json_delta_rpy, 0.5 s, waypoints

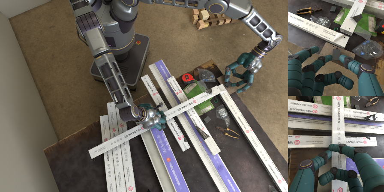R 643 556 77, -18 46 -87, 72 66 20, 52, tips 0 -30 234, 37 -13 213, 0 50 235, -37 -35 156. L 239 999 45, 56 -22 -80, -37 -93 0, 26, tips 0 28 231, 37 -78 235, 0 -26 236, -37 35 156. Camera 809 497 1175, -25 -7 -97, -27 96 0

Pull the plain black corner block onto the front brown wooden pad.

{"right": {"position": {"x": 3.4, "y": -2.5, "z": -11.2}, "rotation": {"roll": 0.0, "pitch": -0.9, "yaw": 0.4}, "grip": 0.19, "thumb": {"thumb_x": 0.0, "thumb_y": 3.1, "thumb_z": -0.2}, "index": {"index_x": 0.0, "index_y": 0.6, "index_z": 0.0}, "middle": {"middle_x": 0.0, "middle_y": -12.9, "middle_z": -2.0}, "ring": {"ring_x": 0.0, "ring_y": 0.1, "ring_z": -0.1}}, "left": {"position": {"x": 0.1, "y": 0.1, "z": -5.2}, "rotation": {"roll": 0.4, "pitch": 0.2, "yaw": 0.5}, "grip": 0.06, "thumb": {"thumb_x": 0.0, "thumb_y": 1.3, "thumb_z": 3.2}, "index": {"index_x": 0.0, "index_y": -0.6, "index_z": -0.1}, "middle": {"middle_x": 0.0, "middle_y": 12.8, "middle_z": -5.0}, "ring": {"ring_x": 0.0, "ring_y": 0.1, "ring_z": -0.3}}}
